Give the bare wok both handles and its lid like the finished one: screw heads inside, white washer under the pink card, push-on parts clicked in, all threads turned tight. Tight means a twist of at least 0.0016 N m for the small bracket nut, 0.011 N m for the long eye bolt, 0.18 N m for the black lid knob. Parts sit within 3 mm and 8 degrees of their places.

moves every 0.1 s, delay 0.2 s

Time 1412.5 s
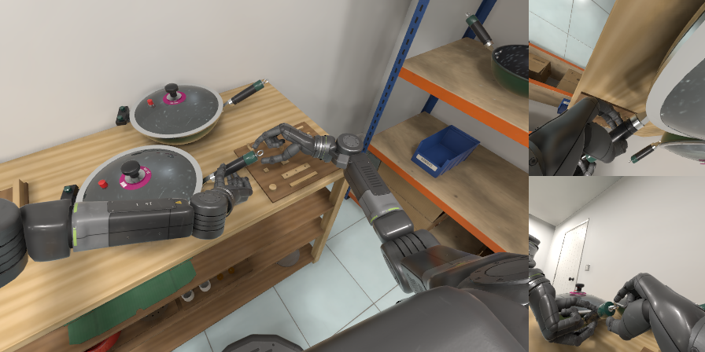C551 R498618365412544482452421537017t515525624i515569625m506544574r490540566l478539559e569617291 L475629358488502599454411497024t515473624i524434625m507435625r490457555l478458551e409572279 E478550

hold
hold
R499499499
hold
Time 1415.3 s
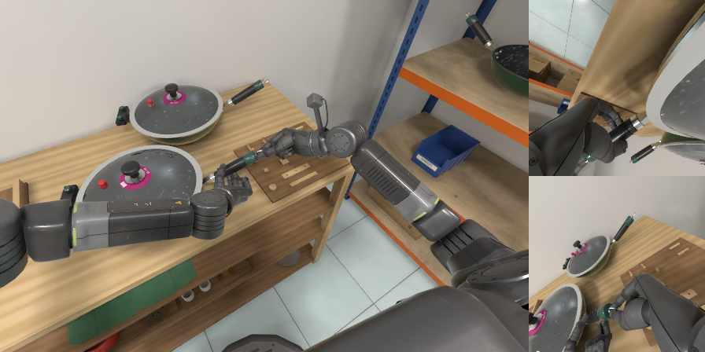C551 R498618364413546483498533594000t514541624i517550625m506544568r490540561l479539555e589607289 L475629357488502599454411497024t515473624i524434625m507435625r490457555l478458551e409572279 E478550

Rm500500497r500501498l500501498
Rm500500497
Rm500501498l500501499
Rr499501499l500501499
R498498498
Rr499501499
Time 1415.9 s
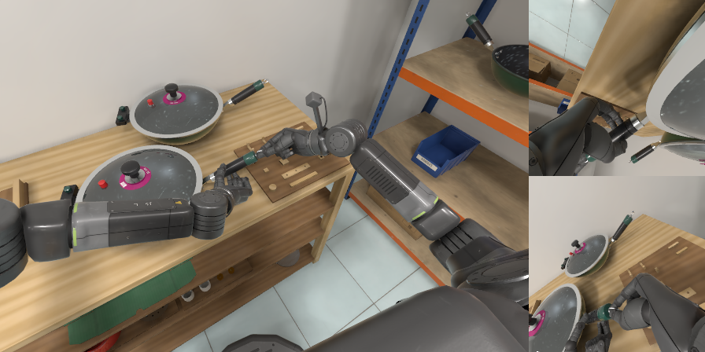C551 R498618364413546483499533594000t514541624i517549625m506545563r491541557l479541552e589607290 L475629357488502599454411496024t515473624i524434625m507435625r490457555l478458551e409572279 E478550

Rr500502499
R499499498
hold
R499499498491504499500
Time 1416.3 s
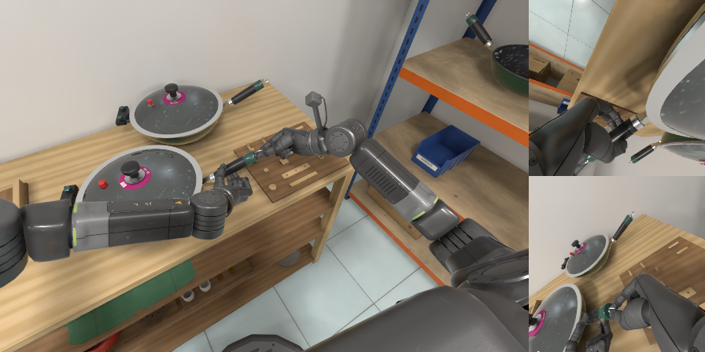C551 R497617364413546483499533594000t514541624i517549625m506545563r490543556l478542551e589607290 L475629357488502599454411496024t515473624i524434625m507435625r490457555l478458551e409572279 E478550

R499499498474513495500
R499499498460521491500
R498499499454524489500
R498499499452525489500
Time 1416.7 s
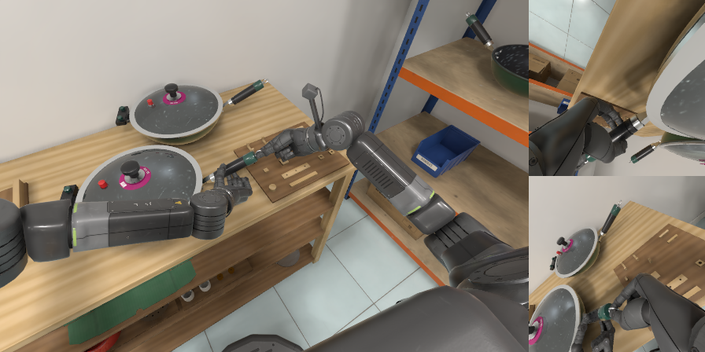C551 R497618364412545482515561578000t514541624i517549625m506545563r490543556l478542551e585606295 L475629357488502599454411496024t515473624i524434625m507435625r490457555l478458551e409572279 E478550

R498498498452525489500i501493498
R498498497453524489500e466483531
R498498497452524489500e476472532
R498498498460520491500t502509497i501492497e487470527
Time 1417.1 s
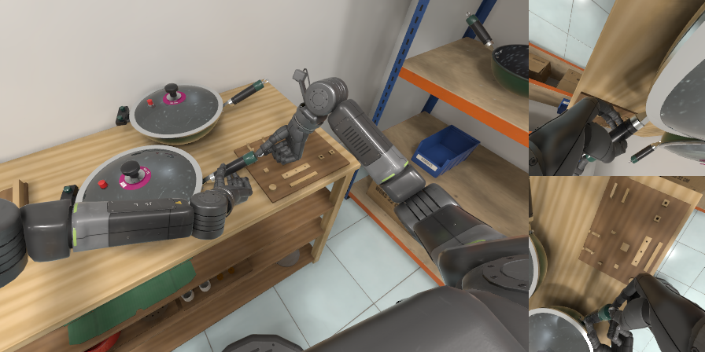C551 R498617364412545483541588522000t514541624i517550625m506545563r490543556l478542551e575602305 L475629357488502599454411496024t515473624i524434625m507435625r490457555l478458551e409572279 E478550

R499498499478511495500i501493497
hold
Rt502508498i501494498
Rt502507498
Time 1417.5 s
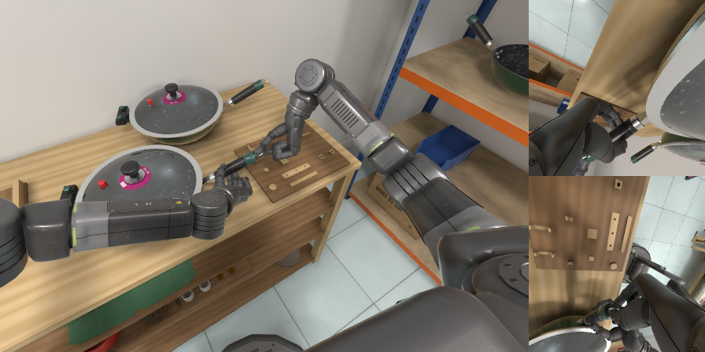C551 R498617363413546483549582471000t514541624i517549625m506545563r490543556l478542551e569592315 L475629357488502599454411497024t515473624i524434625m507435625r490457555l478458551e409572279 E478550

Rt502503499i500499499m500499505r500498503l501499503
R499499499t501499500i499502500m500498507r500497504l500499503e503496501
Rt501495500i499508500m500499507r500498506e504495502
Rt501495500i498511501m500500505l500499502
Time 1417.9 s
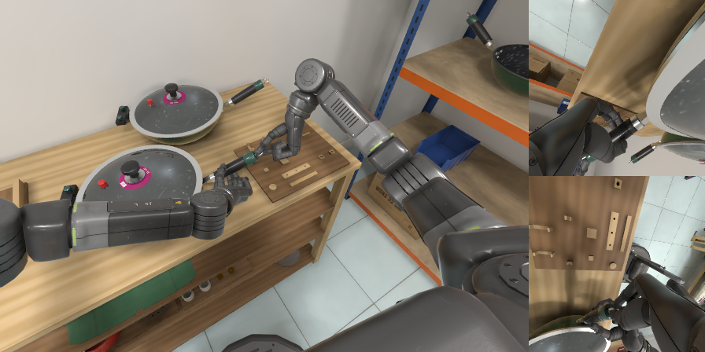C551 R498617363413545482549583472000t514540624i517549625m506544566r490542558l479541553e569592315 L475629357488502599454411496024t515473624i524434625m507435625r490457555l478458551e409572279 E478550

Rt501491500i498514500m500500503r500500504l500500502
Rt501487500i499517499m500500502l500500502 Lt502485496
Rt500491500i499511500m500500502r500500502
Rt500495500i500505500r500500502l500500502
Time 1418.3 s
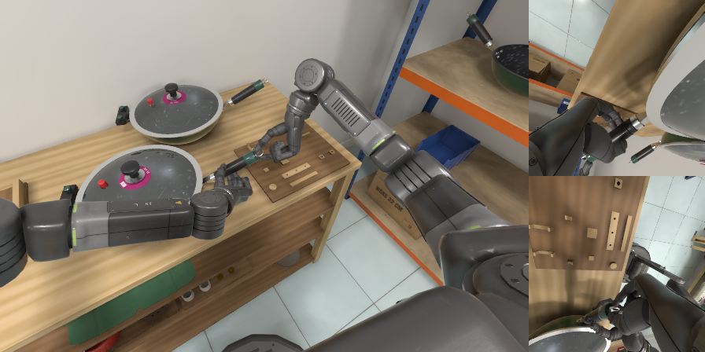C551 R497617363413545482549583472005t515532624i515561625m506543572r490540563l478540556e570591316 L475629357488502599454411497024t515473624i524434625m507434625r490457555l478458551e409572279 E478550

R500499499508495502500e509497498
R500499499526486506500
R500499498541479509500l501499502
R501499498547476511500l501500501e534515474
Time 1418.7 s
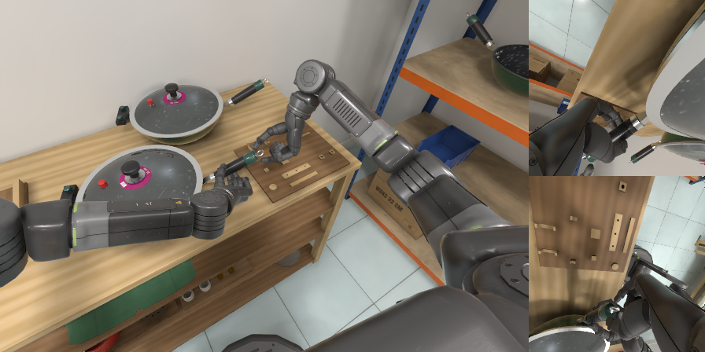C551 R498617364413545482548586482017t515525624i515569625m506543574r490540566l478540558e571591315 L475629357488502599454411496024t515473624i524434625m507435625r490457555l478458551e409572279 E478550

R500499499548476511500l501500501
R500499499547476511500l500499501
R499498499547476510500l500499501
R499499499547476510500
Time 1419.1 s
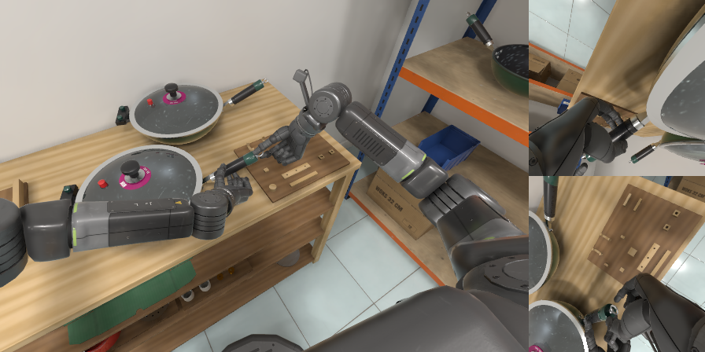C551 R498617363412545481525575562017t515525624i515569625m506543574r490540566l479539559e588596303 L475629357488502599454411496024t515473624i524434625m507435625r490457555l478458551e409572279 E478550

R500499499544478510500
R500499500537482509500
R500499500530485508500
R500499500528486507500
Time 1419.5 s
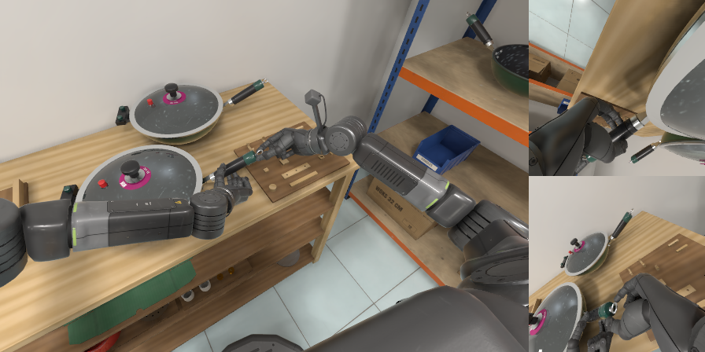C551 R498617363413545481495530595017t515525624i515569625m506543574r490540566l479539560e595599294 L475629357488502599454411496024t515473624i524434625m507435625r490457555l478458551e409572279 E478550

R500499500527487506500
R499499500526487505500e483524487
R499499499527487506500e470534483
R499499499529486506500e456539483
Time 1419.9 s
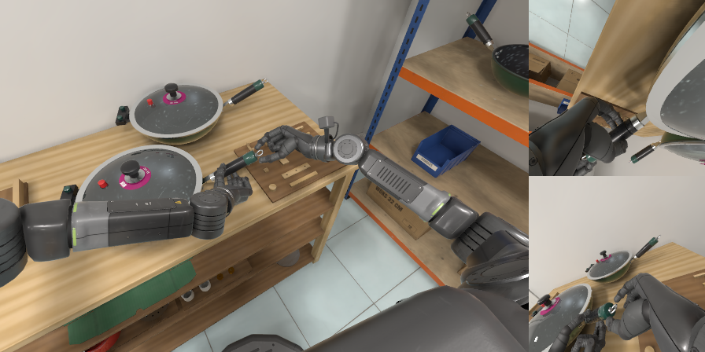C551 R498617364413545482475490596017t515525624i515569625m506543574r490540566l479539560e596602289 L475629357488502599454411497024t515473624i524434625m507435625r490457555l478458551e409572279 E478550

R499499498534483507500e441538489
R499499498538480508500e441525503
R498499498542478509500
R499498499544478509500
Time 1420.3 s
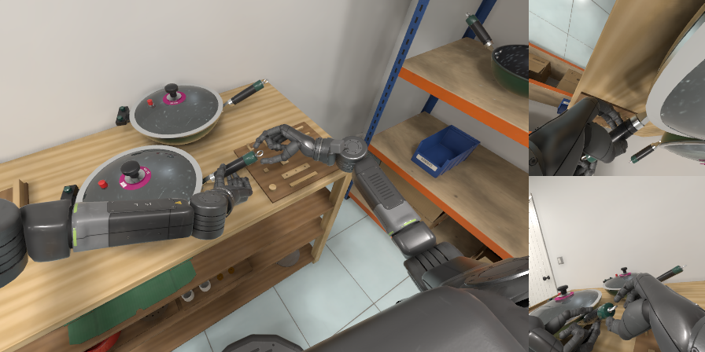C551 R498618364412545482458448575017t515525624i515569625m506543574r490540566l479539560e578617284 L475629357488502599454411496024t515473624i524434625m507435625r490457555l478458551e409572279 E478550

R500498499531485507500
R500498499514493503500
hold
hold
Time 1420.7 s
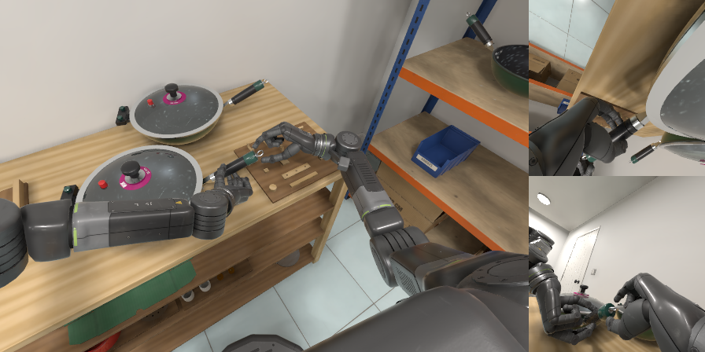C551 R498617364412544482452417529017t515525624i515569625m506543574r490540566l479539560e564617293 L475629357488502599454411497024t515473624i524434625m507435625r490457555l478458551e409572279 E478550

R499499498
hold
hold
Rt500504500i500497500
